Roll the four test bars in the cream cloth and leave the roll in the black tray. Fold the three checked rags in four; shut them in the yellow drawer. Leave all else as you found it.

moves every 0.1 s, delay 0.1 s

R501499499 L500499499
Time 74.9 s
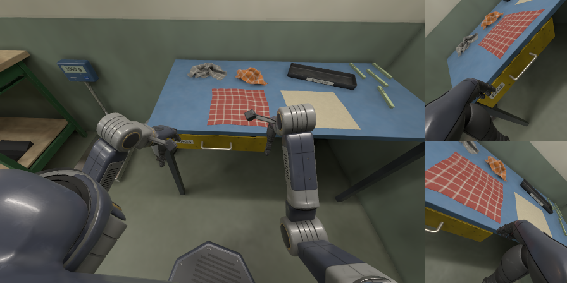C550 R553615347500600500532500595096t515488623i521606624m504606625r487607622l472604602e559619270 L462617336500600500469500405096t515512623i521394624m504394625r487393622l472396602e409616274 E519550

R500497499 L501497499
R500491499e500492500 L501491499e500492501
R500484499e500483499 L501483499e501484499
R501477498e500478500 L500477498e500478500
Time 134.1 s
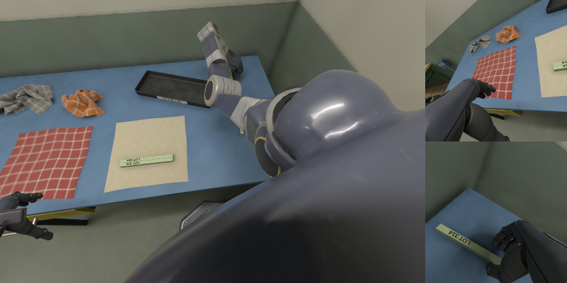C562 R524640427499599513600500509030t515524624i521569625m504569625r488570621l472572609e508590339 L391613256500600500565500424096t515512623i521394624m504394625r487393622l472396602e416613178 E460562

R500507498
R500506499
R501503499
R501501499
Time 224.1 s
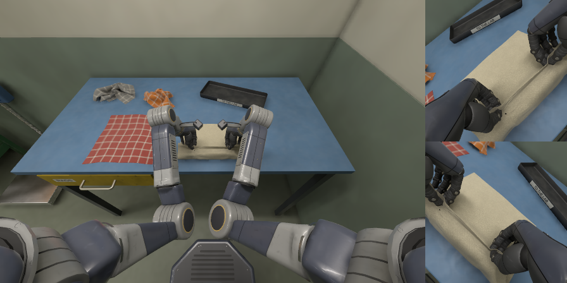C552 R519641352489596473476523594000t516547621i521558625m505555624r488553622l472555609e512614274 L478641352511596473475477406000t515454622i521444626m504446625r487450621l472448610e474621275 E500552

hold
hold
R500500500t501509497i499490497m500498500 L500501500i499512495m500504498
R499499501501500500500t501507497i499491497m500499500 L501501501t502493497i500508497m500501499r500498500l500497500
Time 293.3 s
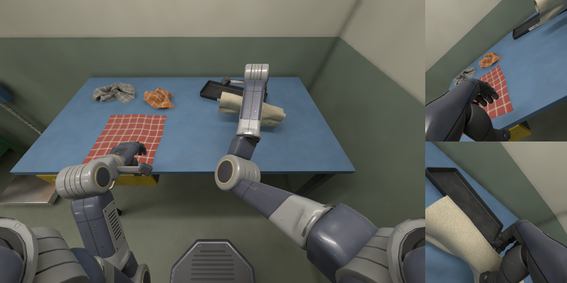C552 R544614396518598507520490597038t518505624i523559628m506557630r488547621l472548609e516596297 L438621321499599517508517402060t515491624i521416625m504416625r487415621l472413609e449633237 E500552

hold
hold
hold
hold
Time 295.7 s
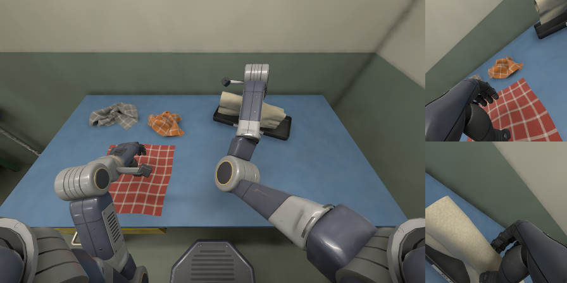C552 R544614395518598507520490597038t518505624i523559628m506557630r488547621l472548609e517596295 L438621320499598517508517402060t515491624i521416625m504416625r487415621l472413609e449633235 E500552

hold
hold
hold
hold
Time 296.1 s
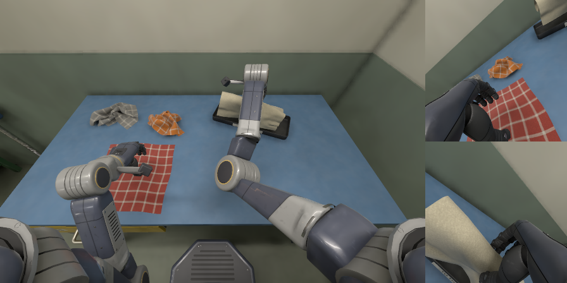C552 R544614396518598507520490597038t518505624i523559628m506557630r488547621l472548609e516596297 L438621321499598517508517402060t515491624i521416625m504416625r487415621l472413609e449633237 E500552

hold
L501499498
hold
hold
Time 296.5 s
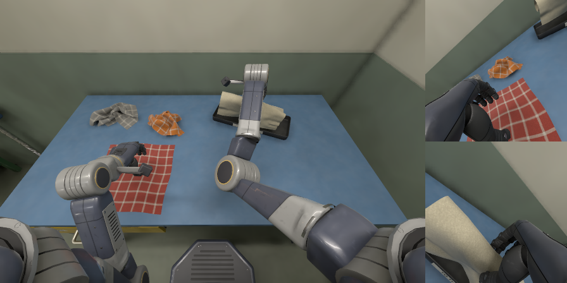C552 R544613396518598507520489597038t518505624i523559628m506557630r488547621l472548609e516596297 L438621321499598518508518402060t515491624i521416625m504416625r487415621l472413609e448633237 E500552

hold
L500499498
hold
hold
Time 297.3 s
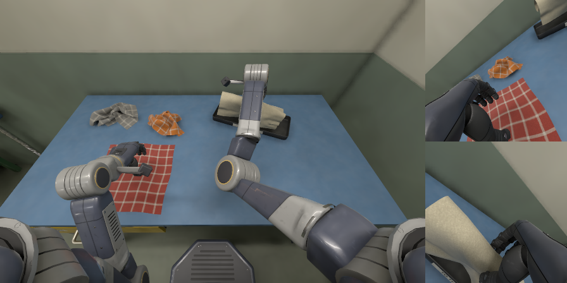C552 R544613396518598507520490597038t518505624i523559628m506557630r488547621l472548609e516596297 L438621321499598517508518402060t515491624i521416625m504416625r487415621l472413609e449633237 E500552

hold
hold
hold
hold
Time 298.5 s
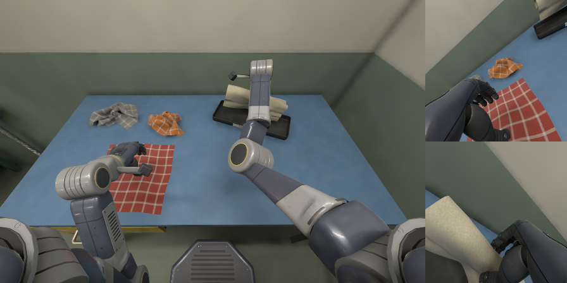C552 R552615412519597513520483596038t518505624i523559628m506557630r488547621l472548609e526590306 L438621321499598517508518402060t515491624i521416625m504416625r487415621l472413609e448633237 E500552

R509511518503500499500
R508512517504500500500
R505513511503500500500
R504511506503500499500
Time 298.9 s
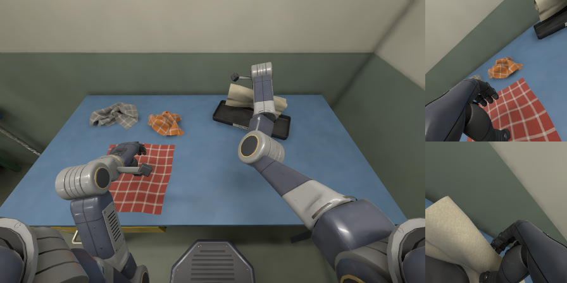C552 R556620421520597517521479595038t518505624i523559628m506557630r488547621l472548609e533587309 L438621321499598517508518402060t515491624i521416625m504416625r487415621l472413609e448633237 E500552

R502508502
R500505499
R499504498
R499504497
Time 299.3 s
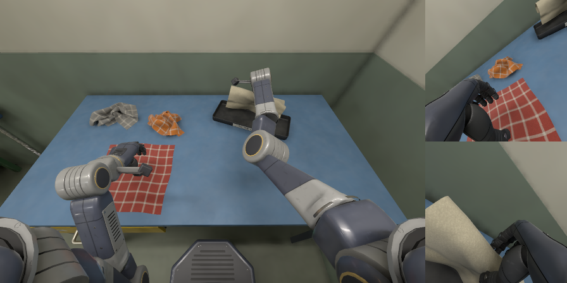C552 R557624423520596520521476595038t518505624i523559628m506557630r488547621l472548609e535588310 L438621321499598517508518402060t515491624i521416625m504416625r487415621l472413609e448633237 E500552

R499504495499500500500
R497504492498500501500
R496505489497500501500
R496505488496500501500
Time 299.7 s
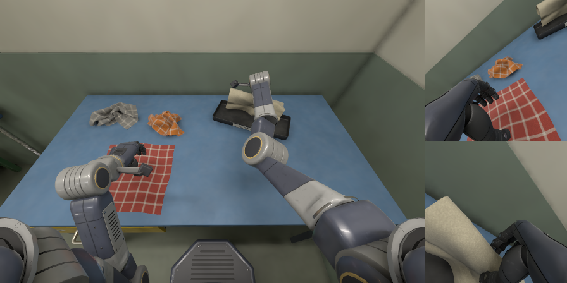C552 R556627422520596518521478595038t518505624i523559628m506557630r488547621l472548609e534589309 L438621321499598517508517402060t515491624i521416625m504416625r487415621l472413609e448633237 E500552

R496505488497500501500
R497504490497500501500
R497505490497500501500
R498505491497500501500
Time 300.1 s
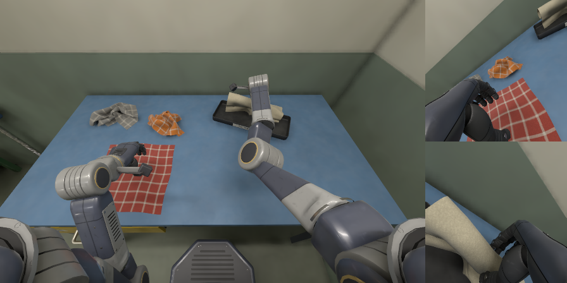C552 R554630417519597513521483596038t518505624i523559628m506557630r488547621l472548609e532592307 L438621321499598517508518402060t515491624i521416625m504416625r487415621l472413609e448633237 E500552

R497506491497500501500
R497504491497500501500e495499498
R497505491497500501500
R497505492498500501500
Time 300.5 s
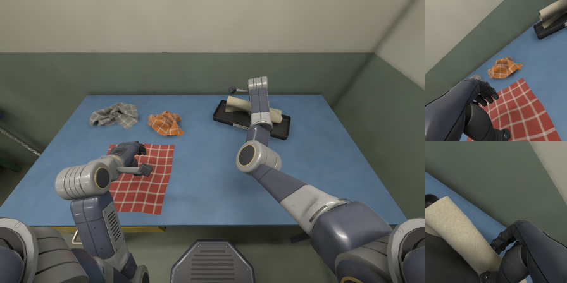C552 R553634413517598509521487597038t518505624i523559628m506557630r488547621l472548609e530593306 L438621321499598517508518402060t515491624i521416625m504416625r487415621l472413609e448633237 E500552

R497506491498500501500
R497506491497500501500
R497505491497500502500
R498506490497500502500
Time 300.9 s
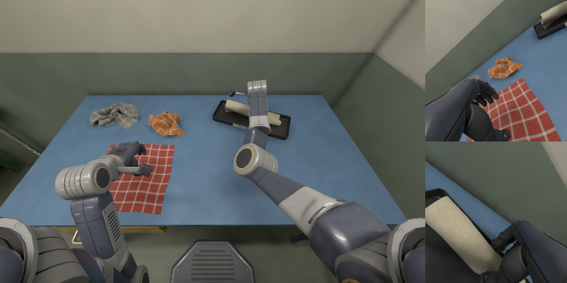C552 R551637410515599506521491597038t518505624i523559628m506557630r488547621l472548609e529595304 L438621321499598517508518402060t515491624i521416625m504416625r487415621l472413609e448633237 E500552

R498506491497500501500
R497506492497500501500
R497505492497500501500
R498505493498500501500
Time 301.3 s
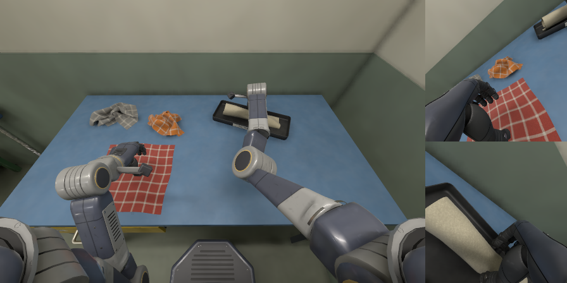C552 R550640407513599501522496598038t518505624i523559628m506557630r488547621l472548609e528596303 L438621321499598517508518402060t515491624i521416625m504416625r487415621l472413609e448633237 E500552

R499504494499500501500
R499504495499500502500
R499503496499500502500
R499503496499500502500
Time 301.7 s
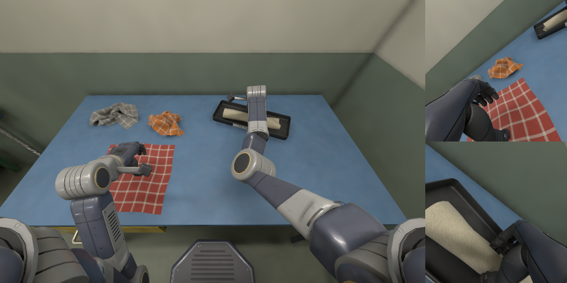C552 R549643405512599499522498598038t517505624i523559628m506557630r488547621l472548609e528598302 L438621321499598517508518402060t515491624i521416625m504416625r487415621l472413609e448633237 E500552

hold
hold
hold
hold
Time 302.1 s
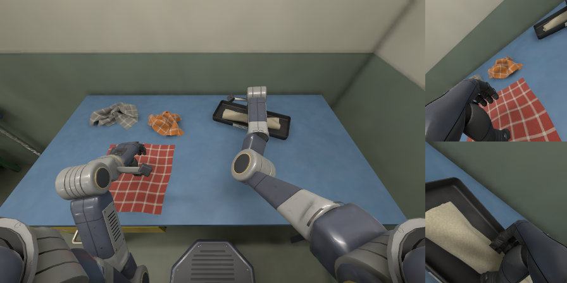C552 R549644404511599498521499598038t517505624i523559628m506557630r488546620l472548609e528598302 L438621321499598517508518402060t515491624i521416625m504416625r487415621l472413609e448633237 E500552

hold
hold
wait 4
Rt500537495
Rt500533497i497485495m499488494r499506502l498505502
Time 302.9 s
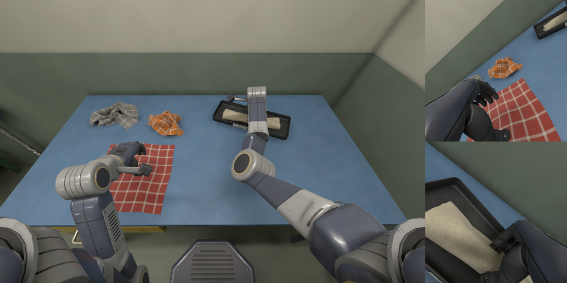C552 R549644404511599498522500598038t517505624i523559628m506557630r488546620l472548609e528598302 L438621321499598517508518402060t515491624i521416625m504416625r487415621l472413609e449633237 E500552

Rt499517500i500506500m499511500r498524505l497520503
R500499498t498500500i499528499m499530496r498542503l498537500
R500499497t498493500i500526499m500529497r497539501l502538496
Rt498487499i498520497m500519496r502522498
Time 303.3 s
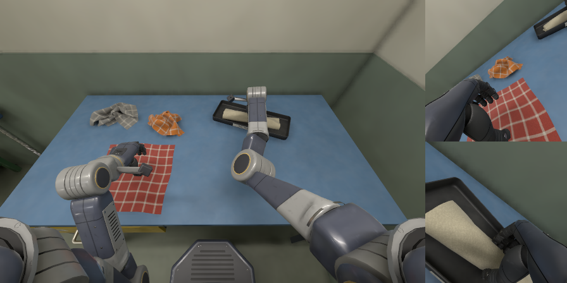C552 R549644404510599498522500598052t516510625i522577628m504577628r486577624l469577612e528598302 L438621321499598518508518402060t515491624i521416625m504416625r487415621l472413609e449633237 E500552

R500498497t500512500i499493498m500492498r502492498l502497499
R500491497499502501500t500509499i499496498m500495498r502494499l501494501
R500485497499504503500t500497499i500507499m500507499r500506499l501502500
R501481498499505504500
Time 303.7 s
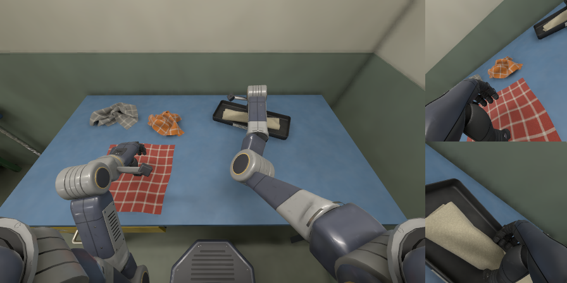C552 R549641403509600497524501597054t515512624i521581626m504581625r488582622l472585609e527598302 L438621321499598517508518402060t515491624i521416625m504416625r487415621l472413609e449633237 E500552

R500482497499505504500t500497500i500502500m500503500r500503499l500502500
R501481498499505503500t500498500i500501500m500502500r500502500l500502499
R500484497498505503500i500501500
R500489498l500503499
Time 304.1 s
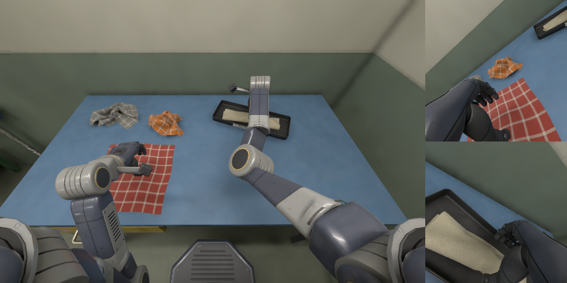C552 R549634402503600495531504595071t515504624i521589625m504590625r487591622l473591608e526594303 L438621321499598517508518402060t515491624i521416625m504416625r487415621l472413609e448633237 E500552

Rl500501500
hold
hold
R493488492503495500500t500504500i500498500m500499500r500497500l500498501
R486478485506491501500t501510500i500496500m500498500r500495500l500496501e480508485
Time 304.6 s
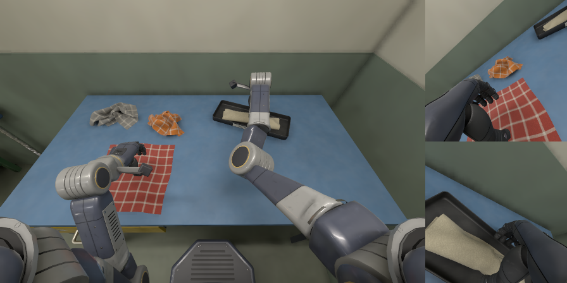C552 R548632402502600494532505594074t515503624i521591625m504591625r487592622l473593608e526593304 L438621321499598517508518402060t515491624i521416625m504416625r487415621l472413609e449633237 E500552

R481479482507489501500t500503500i500499500m500499500
R479485482507489500500t500508500i500495500m500496500r500497500l500497501
R478492483506489500500t500499500i500497500l500499500
R477497484504489501500t500504500i500498500m500499500r500498500l500498500
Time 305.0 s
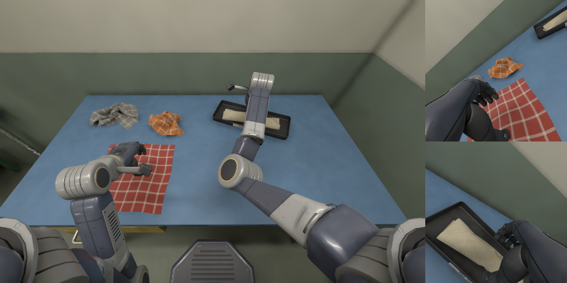C552 R541624396501600504517495598065t515509624i521588625m504590625r487587622l473589609e518598297 L438621321499598518508518402060t515491624i521416625m504416625r487415621l472413609e449633237 E500552

R475500484502489501500t500498500i500499500m500497500l500499500
R473500484502489501500t500499500i500498500m500496500r500498500l500499500
R471500484503489501500t500503500m500499500
R470500483503490501500t500501500i500498500m500498500r500498500l500498500
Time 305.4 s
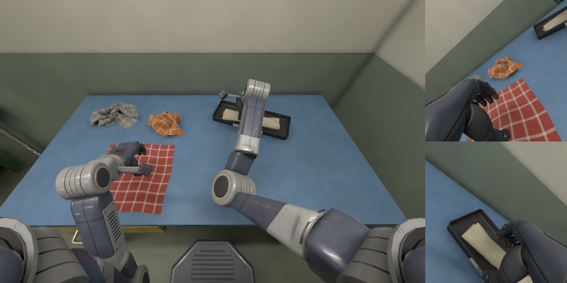C552 R529623389499600510500490600060t515510624i521585625m504585625r487585622l473587609e514604289 L438621321499598517508517402060t515491624i521416625m504416625r487415621l472413609e449633237 E500552

R469500483503490501500t500504500i500498500
R467500484503489501500t500499500m500497500r500498500e492507483
R465500484503489501500t500504500i500498500m500499500
R464500483503489501500t500499500i501500500l500499500
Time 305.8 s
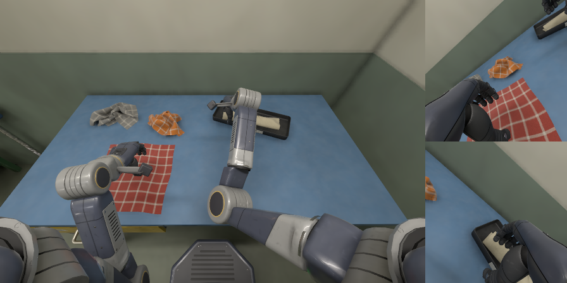C552 R515624382496599514484485598055t515513624i521582625m504583625r488583622l473585609e511608281 L438621321499598517508518402060t515491624i521416625m504416625r487415621l472413609e449633237 E500552

R462500483503490500500t500505500i500498500m500499500r500499500
R461500484503490500500t500499500i500499500m499500500r500498500l499498500
R459501484503489501500t500504500i500497500m500499500
R457501483503489501500t500499500i500498500m500497500l500498500e494503486
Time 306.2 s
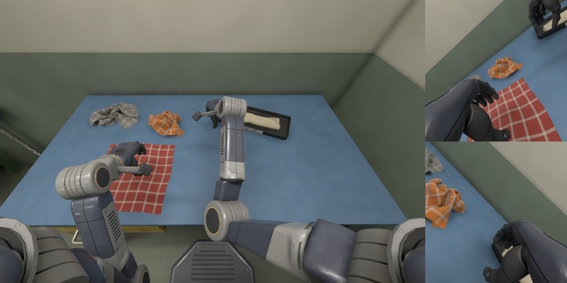C552 R497624375493598518469481593052t515515624i521581625m504582625r488582622l473584609e509612273 L438621321499598517508518402060t515491624i521416625m504416625r487415621l472413609e449633238 E500552

R455502483503489501500t500504500i500498500m500499500l500499500e493501486
R457501484503490501500t500498500i499500500m500498500
R474500490502494501500i500501500
hold
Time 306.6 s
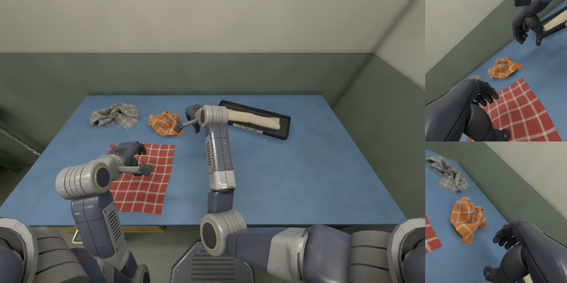C552 R478624369489597521454476586048t515517624i521579625m504581625r488581622l473582609e507613267 L438621321499598518508518402060t515491624i521416625m504416625r487415621l472413609e449633238 E500552

Rt500499500
hold
R501499499
Ri500499500
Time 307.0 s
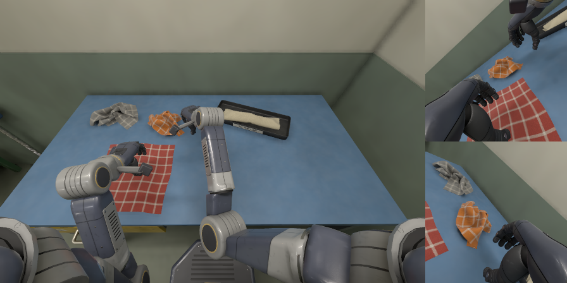C552 R476625368488597521453476585050t515514624i521580625m504580625r488581622l472582609e507613267 L438621321499598517508517402060t515491624i521416625m504416625r487415621l472413609e449633238 E500552

hold
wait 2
L493501515501505500500t500499500i500501500r500501500
L485501531501511500500l500501500
L482501537501513499500t500494500i500503500m500501500
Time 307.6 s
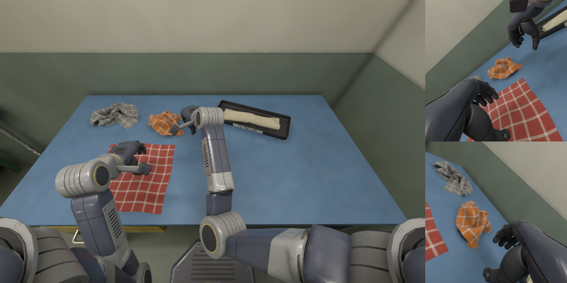C552 R475624368488597522453475585050t515514624i521579625m504580625r488581622l472582609e507613267 L437621324499598518505518402060t515490624i521416625m504416625r487415621l472413609e452633242 E500552

L482501537502512500500t500498500i500502500m500502500r500501500l500502500
L481500535502512500500t500495500i500503500r500501500l500501500
R500498498 L481500534502513500500t500501500i500501500m500500501r500502500l500501500
L481500535503513500500m500501500
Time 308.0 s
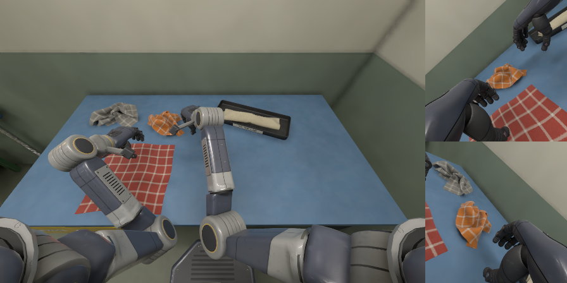C552 R475625368488597521453475585050t515514624i521579625m504580625r488581622l472582609e507613266 L428622340504598519486520403054t515487625i521418625m504417625r487417621l472415609e461628268 E500552

L482501536503512500500t500501500m500501500r500502500l500501500
L482501536502512500500m500502500r500501500
L482500535502512500500m500501500r500501500l500501500
L482500535502512500500t500495500i500503500m500501500e480476531
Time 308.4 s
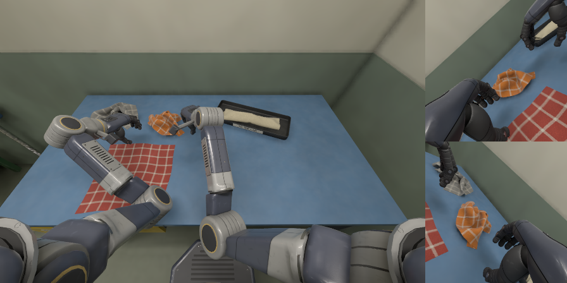C552 R475624368488597521453475585050t515514624i521579625m504580625r488581622l472582609e507613266 L420623357509597521468523408054t515487625i521419625m504418625r487419621l472417609e455619286 E500552

L483501536502512500500t499500500i500501500r500501500l500501500e477474529
L483501536502512500500t500495499i500503500m500502499r500501500l500501500e473473526
L483501533502511500500t500501500i500500501m500502500
L491500519m500501500
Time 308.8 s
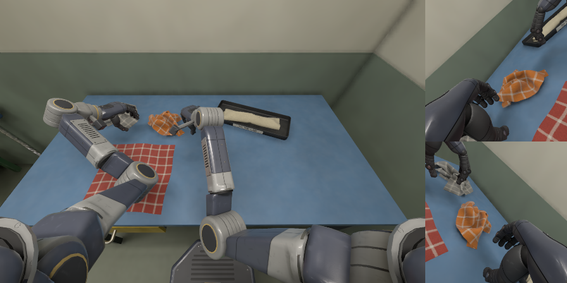C552 R475624368488597521453475585050t515514624i521579625m504580625r488581622l472582609e507613266 L411623373514597521451525417050t515485624i521421625m504419625r488419622l472418609e444608299 E500552

L498500505501501501500i500499500
L502499499501500501500
L503499498
L504500500500501501500t500499500i500501500r500502500l500501500
